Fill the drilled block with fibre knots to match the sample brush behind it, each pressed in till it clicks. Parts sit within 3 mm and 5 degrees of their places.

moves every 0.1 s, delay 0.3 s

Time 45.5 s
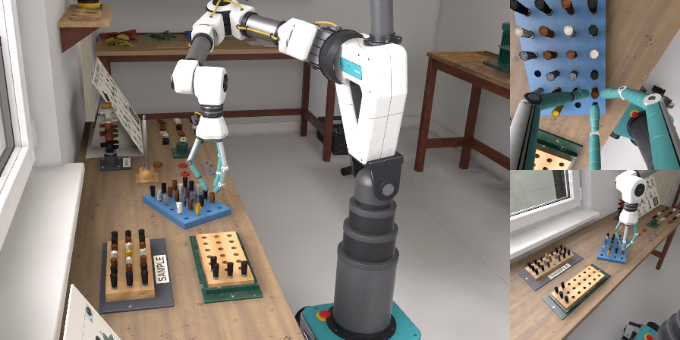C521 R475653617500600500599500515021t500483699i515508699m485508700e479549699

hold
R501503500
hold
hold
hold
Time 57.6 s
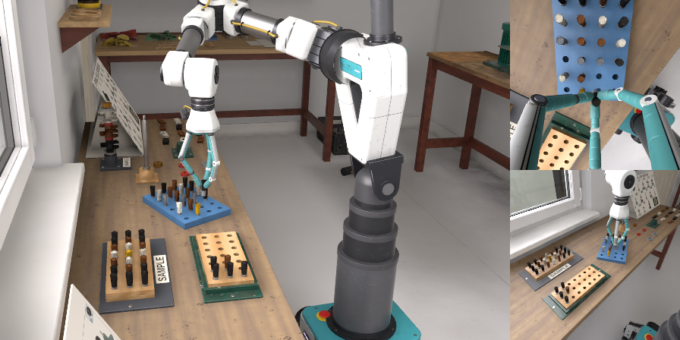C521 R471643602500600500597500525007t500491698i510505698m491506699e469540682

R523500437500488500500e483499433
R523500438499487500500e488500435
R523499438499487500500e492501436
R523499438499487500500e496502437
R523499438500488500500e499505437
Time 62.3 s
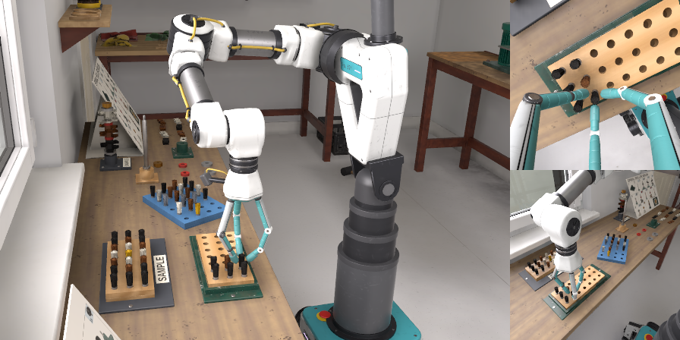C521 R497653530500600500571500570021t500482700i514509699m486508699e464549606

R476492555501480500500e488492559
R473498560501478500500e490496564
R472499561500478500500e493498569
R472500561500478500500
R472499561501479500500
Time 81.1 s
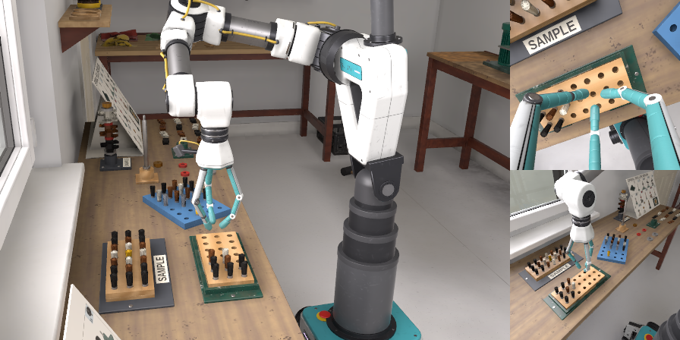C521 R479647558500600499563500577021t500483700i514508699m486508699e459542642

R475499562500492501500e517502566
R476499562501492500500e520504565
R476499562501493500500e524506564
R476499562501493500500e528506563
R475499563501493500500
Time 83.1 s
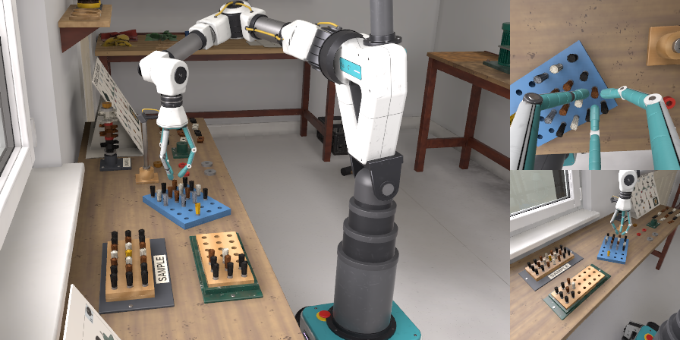C521 R446652637500600500535500594021t500483700i514508699m486508699e489551710

R501502499
R501507499
R501511499
R501513499
R501512499e499510500
R501510499e500512501
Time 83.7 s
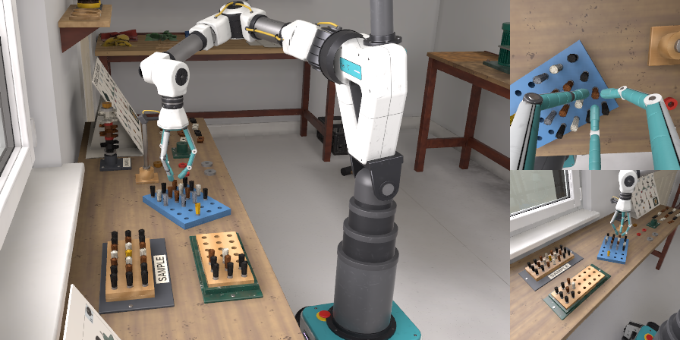C521 R446654637500600500535500594021t500483700i514508699m486508699e488552710

R501507499
R501503500
hold
hold
hold
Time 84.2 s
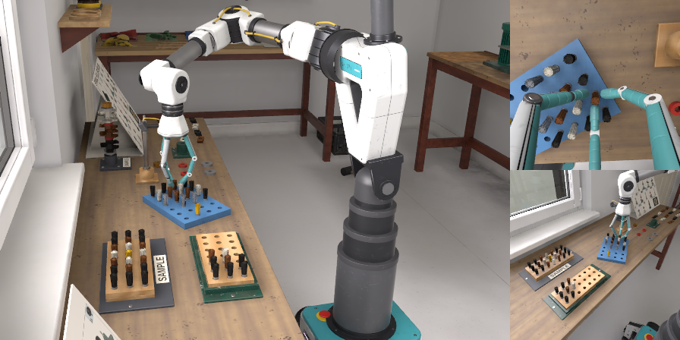C521 R446658637500600500535500594021t500483700i514508699m486508699e488555710

Rt500505500i497498501m504498500
hold
Rt500505500i496498500m504498500
Rt500505500i495497500m504498500
Rt500505499i493496498m506497498
Rt500509496i488493495m512493495
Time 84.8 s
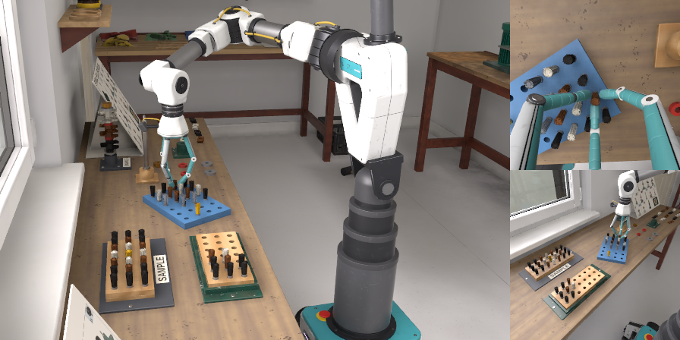C521 R446658637500600500535500594013t500488700i512507700m489506699e488555710

Rt500513494i482490491m518490492
Ri483490492m517490493
R501494499
R501486499t500511496
R502472497
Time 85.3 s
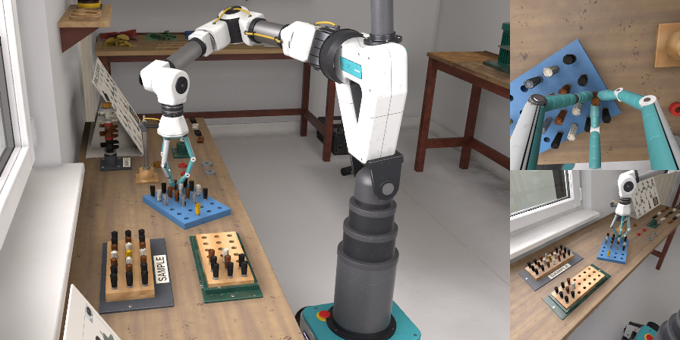C521 R446658637500600500535500594008t500491698i509506699m491505699e488555710

R503459495
R509455484
R517463467e489485488
R524477451e477486476
R529489442e470485467
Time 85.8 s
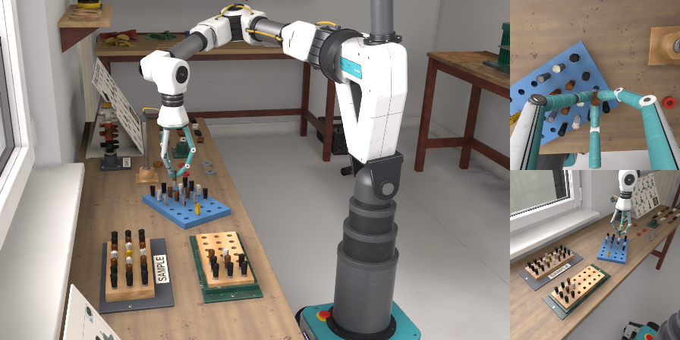C521 R447647636500600500536500593008t500490698i509505699m491505699e489552711

R530495439
R532498439
R531499439
R531499439e469494448
R531499439e471493445
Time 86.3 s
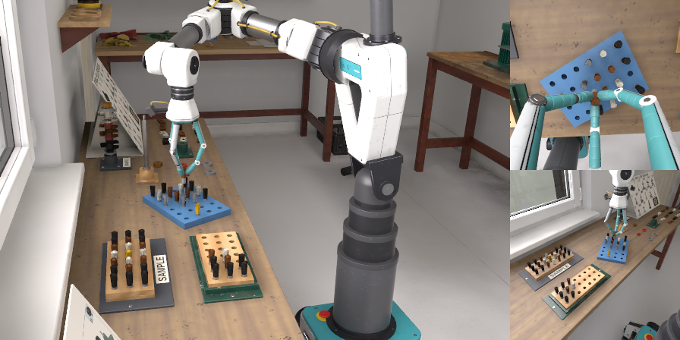C521 R458641613499600501535500594008t500490698i509505699m491505699e477546696

R531499439499499500500e474493442
R530499438e477495440
R530499439e480498439
R531499439e484498436
R532499439e487501436
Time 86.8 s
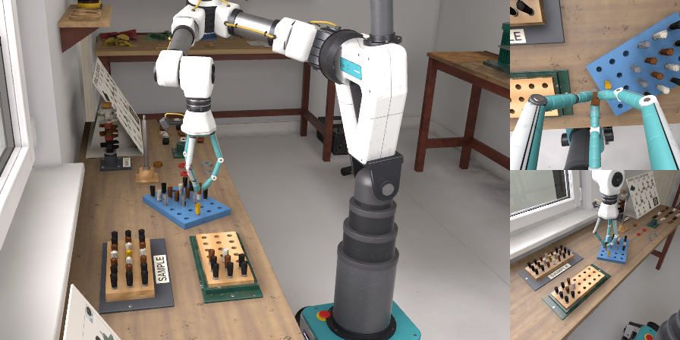C521 R471641587500600500535500594007t500490698i509505699m491505699e464542671

R531499439e492500433
R531499439e496501433
R530500439
R531503439
R528510444
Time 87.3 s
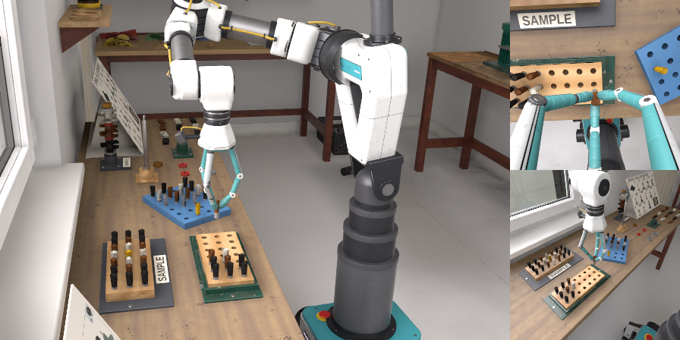C521 R484641561500600500535500594007t500490698i509505699m491505699e459541641

R524518453500499500500
R517523467
R510523482
R504517493499500500500
Ri483491492m517491492
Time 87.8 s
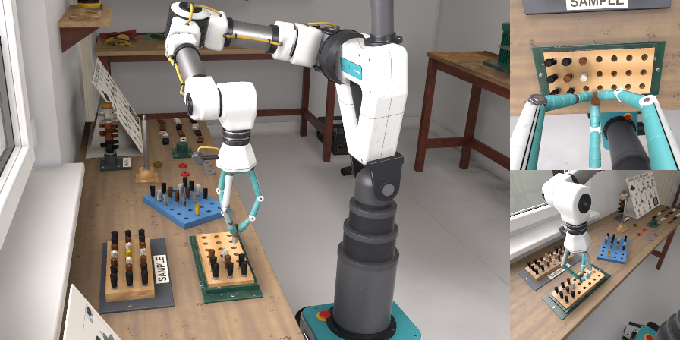C521 R495646539500600501534499594007t500490698i509505699m491505699e461546615

R500503500
R501500500
hold
hold
R502502499
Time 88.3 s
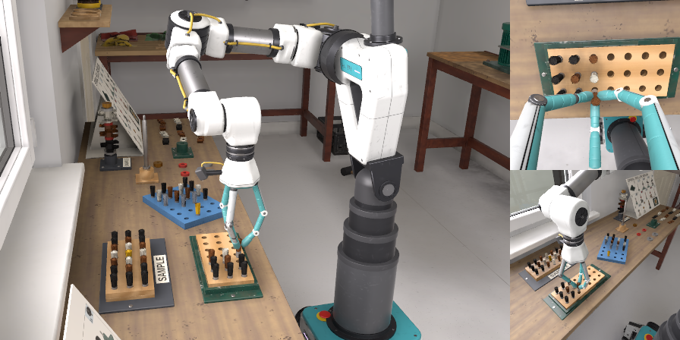C521 R495651537500600500534500594007t500490698i509506699m491505699e461549613

R502505500
R502509500
R501510500t500510497i482491492
R501510500
R501509500
hold
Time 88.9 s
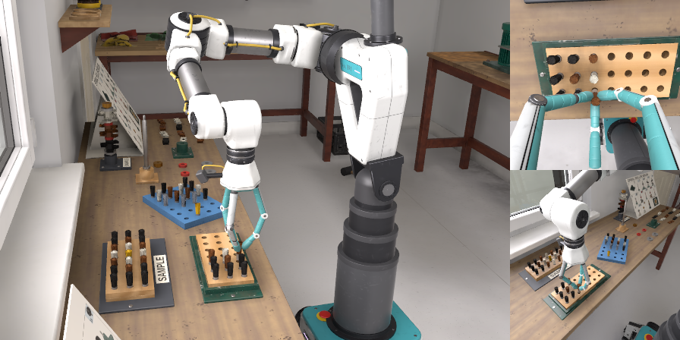C521 R496653537500600500534500594007t500490698i509506699m491505699e461550613

R501502499
R501500499
hold
hold
Rt500505499i491495497m508496497
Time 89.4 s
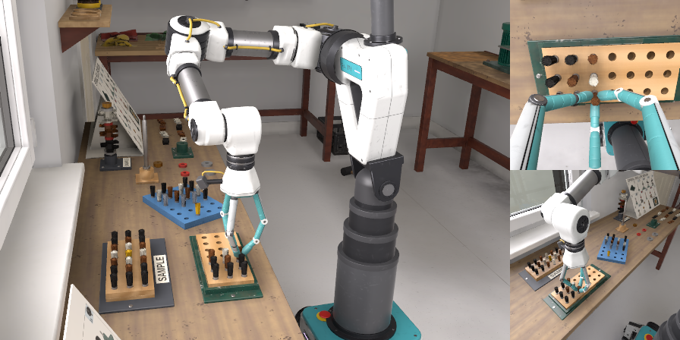C521 R496656537500600500534500594007t500490699i509506699m491505699e461552613

Rt500501500i500500501m500500501
Rt500499500i501501500m499500500
Rt500499500i501501500m499501500
Rt500498499i501501499m499501499
Rt500497500i502501500m498501500
Rt500497500i503502500m497502500
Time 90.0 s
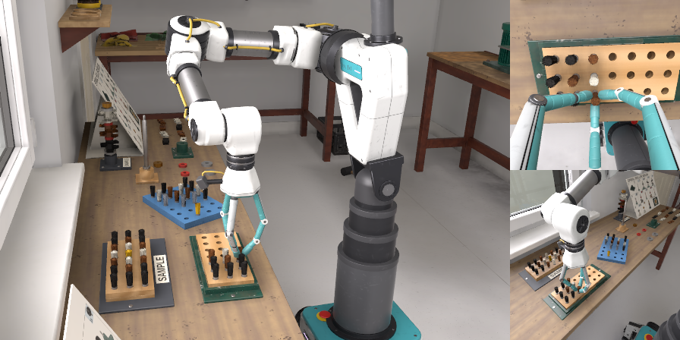C521 R496656537500600500534500594011t500488699i511507699m490506699e461552613

Rt500497500
Rt500498500m498501500
Rt500498500i501500500m498501500
R501495500
R501487500e501491501
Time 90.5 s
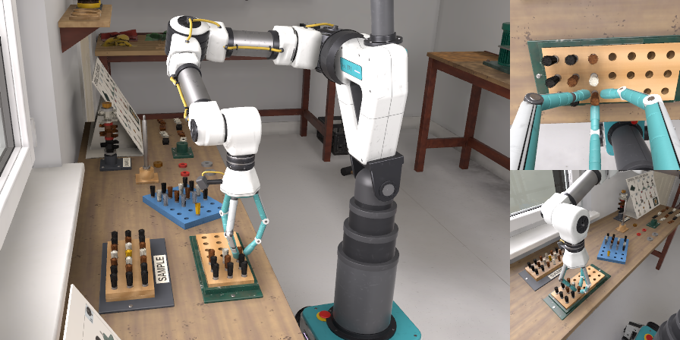C521 R496656537500600500534500594019t500484699i514509699m486508699e461552613

R499476502
R496466506500502500500
R489467517500504500500
R478478532500506500500
R470490545500508500500
R465497552500509500500
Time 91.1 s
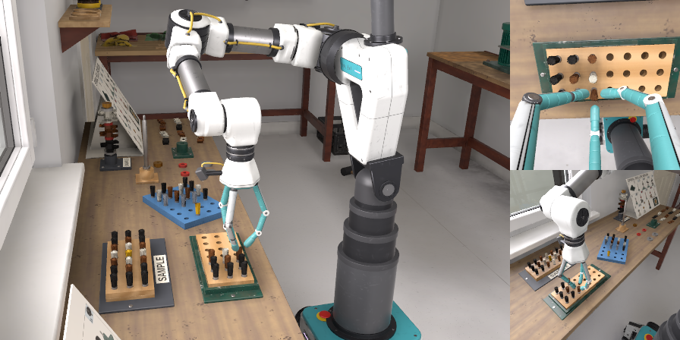C521 R495648538500600500535500594021t500483699i515508699m485509699e461546617

R464499554501510500500e497497562
R464499553501510500500e500498563
R463499553501509500500e504499561
R464499553501509500500e507500561
R463499553501509501500
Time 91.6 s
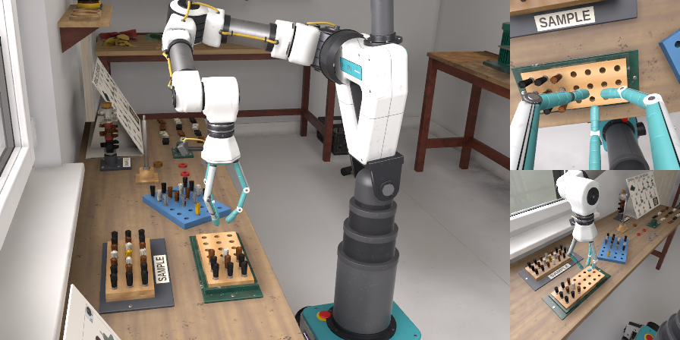C521 R481644558500600499546500589021t500483699i515508699m485509699e459543642

R464499553501510501500
R464500553500510500500
R464499553500510500500
R464499553500509500500
R464499553501509500500e520503545
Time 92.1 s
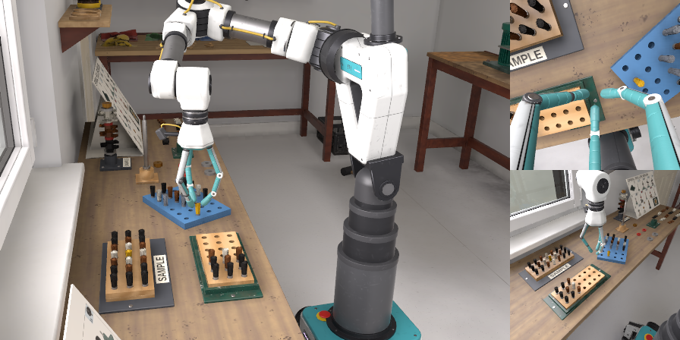C521 R465644581500600500558500581021t500483699i515508699m485509699e463544668

R464500553501509500500
R464500552501509501500
R466504549501509501500
R471510543501508501500
R479515532501507500500
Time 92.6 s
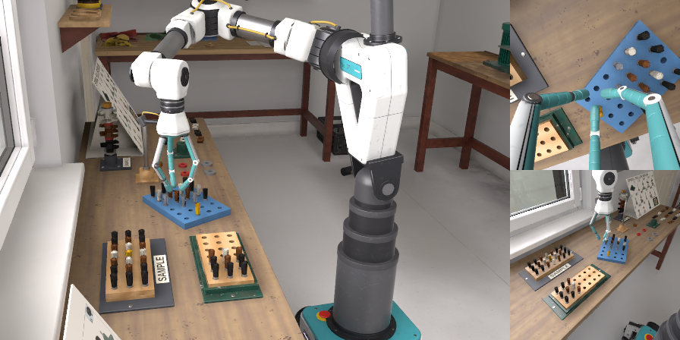C521 R449645604501600500569500572021t500483699i515508699m485509699e471546688

R488517518500505500500
R495514507
R499508501
hold
hold
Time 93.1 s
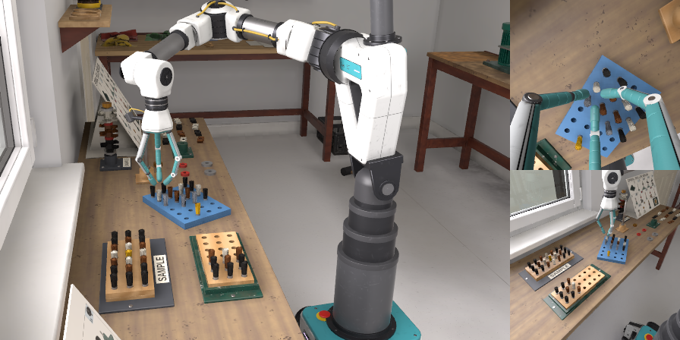C521 R438650619501600500576500565021t500483699i515508699m485509699e475550695

hold
R501502500
R501506500
R501511500
R501513499
R501512499
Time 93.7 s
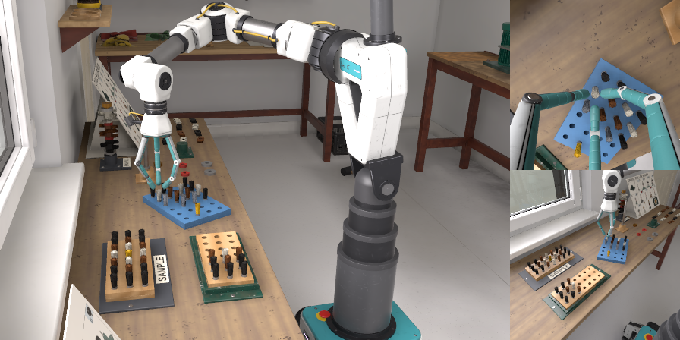C521 R438652619500600500576500565021t500483699i515508699m485509699e475551695

R501510499
R500506500
hold
hold
hold
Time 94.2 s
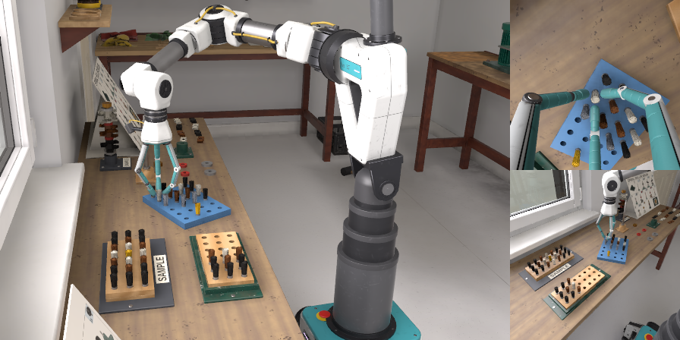C521 R438657619500600500576500565021t500483699i515508699m485509699e474553694

Rt500501500i498499500m502499500
Rt500504500i496498500m504498500
hold
Rt500504500i496498500m504498500
Rt500504500i496498500m504498500
hold
Rt500501500i496498499m503498499
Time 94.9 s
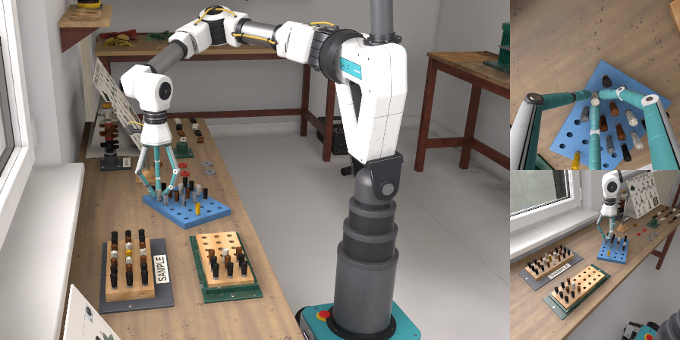C521 R438658619500600500576500565013t500487699i511506699m489507699e474554694

Rt500506498i490494496m509494496
Rt500511495i484490492m516491492
Rt500512495i483490492m517491493
R502497499i484491493
R502490499e502494502
R501480499
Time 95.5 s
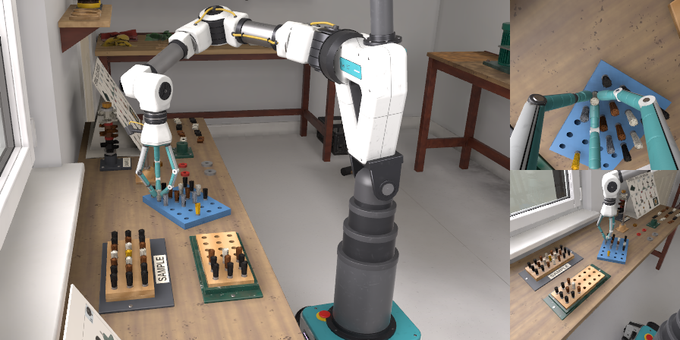C521 R438658619500600500576500565008t500489699i508505699m491505699e474554694

R502465497
R505456492500499500500
R513458476
R522469460501498500500e488485479
R529483446501498500500e480488466
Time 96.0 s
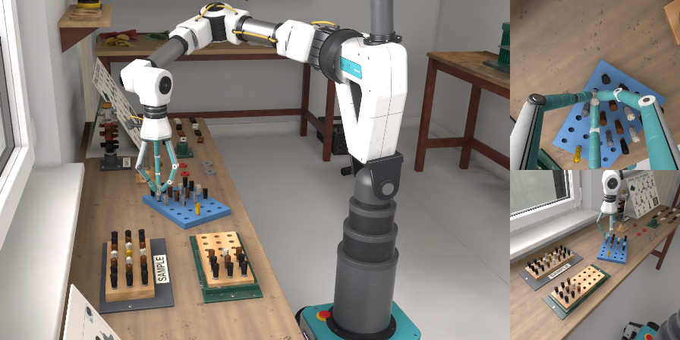C521 R438651619500600500576500565008t500489698i508505699m491505699e476549695

R531492441501497500500e477490458
R532497439500497500500e477494454
R533498439e479493453
R533499439499498500500
R532499440499498500500
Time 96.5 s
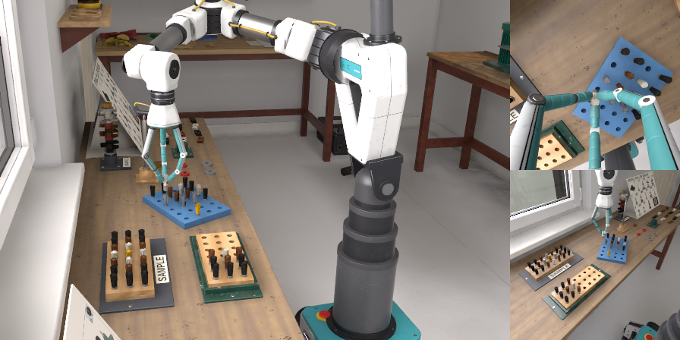C521 R447641601500600501574500567008t500489698i508505699m491505699e468544681

R532499440500497500500
R532499440500497500500
R533499440500497500500e490500441
R533499439e494498439
R532502440499498500500
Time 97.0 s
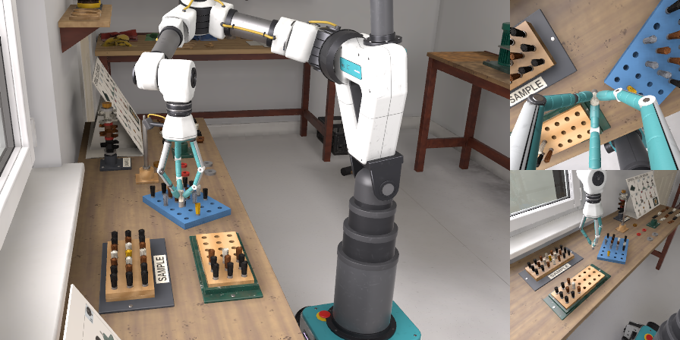C521 R461641575500600500572500570008t500489698i508505699m491505699e460542657

R531506442499498500500
R527514450499497500500
R522520460
R514523475
R507521488
